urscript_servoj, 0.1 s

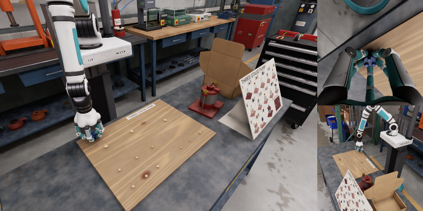R joints 31 42 122 1 16 -36, 416 -214 29, 0 0 -100, 100 8 0, 29, tips 0 -23 147, 21 -7 147, 13 17 147, -13 18 147, -22 -7 147. Torso joints 786. Base. Camera 1030 -377 609, -59 56 -59, 68 73 1
servoj([0.5434, 0.7328, 2.1317, 0.0119, 0.2721, -0.6329])
rq_move(209)
set_thumb([0.000, -0.023, 0.147])
set_index([0.021, -0.007, 0.147])
set_middle([0.013, 0.017, 0.147])
set_ring([-0.013, 0.018, 0.147])
set_little([-0.022, -0.007, 0.147])
set_torso([0.786])
set_base([0.000, 0.000, 0.0000])

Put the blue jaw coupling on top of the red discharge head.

rq_move(237)
set_thumb([0.000, -0.002, 0.135])
set_index([-0.008, 0.003, 0.128])
set_middle([-0.003, -0.005, 0.129])
set_ring([0.005, -0.007, 0.128])
set_little([0.007, 0.003, 0.128])
set_base([0.000, 0.000, -0.0002])
